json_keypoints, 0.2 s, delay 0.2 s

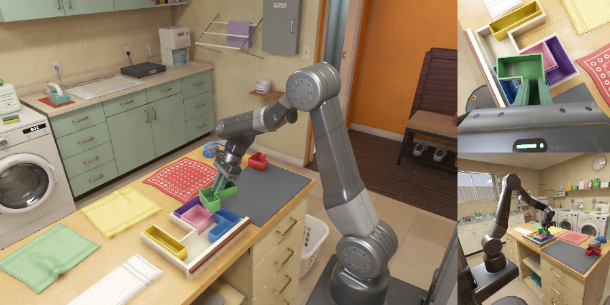R 581 -47 142, 23 42 -88, 88 -48 0, 17. Camera -8 695 807, 51 -72 -48, -82 -57 -3
{"arm": {"points": [553.8, -97.0, 247.7, 564.9, -37.9, 142.2, 597.5, -55.5, 142.3]}}

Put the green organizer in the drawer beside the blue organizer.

{"arm": {"points": [557.8, -11.4, 215.8, 544.8, 47.9, 110.3, 584.7, 42.8, 110.2]}}
